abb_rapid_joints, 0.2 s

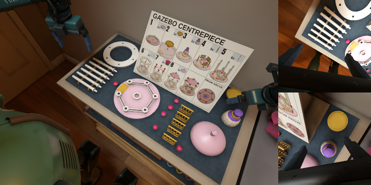R joints 87 48 -89 55 -78 71 -37, 629 -374 135, 27 25 -93, 67 -74 0, 95. L joints 101 61 -87 111 -80 99 -106, 417 269 225, 0 -1 -100, 38 -92 1, 110. Torso joints 372. Base. Camera 168 -213 647, 43 30 -85, 57 -82 0
T_ROB_R: MoveAbsJ [87.3,47.9,-88.9,55.4,-78.0,70.6,-37.0], vmax, fine, tool0;
T_ROB_R: g_MoveTo 95.0;
T_ROB_L: MoveAbsJ [100.7,60.8,-86.8,111.1,-80.3,99.1,-106.3], vmax, fine, tool0;
T_ROB_L: g_MoveTo 110.0;
Set_torso [371.9];
Set_base [0.0,0.0,0.0];

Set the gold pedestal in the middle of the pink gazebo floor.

T_ROB_R: MoveAbsJ [82.7,43.9,-87.5,48.4,-78.4,59.4,-29.9], vmax, fine, tool0;
T_ROB_L: MoveAbsJ [100.2,65.4,-86.3,106.2,-81.9,100.6,-111.4], vmax, fine, tool0;
Set_base [-0.1,0.0,0.0];
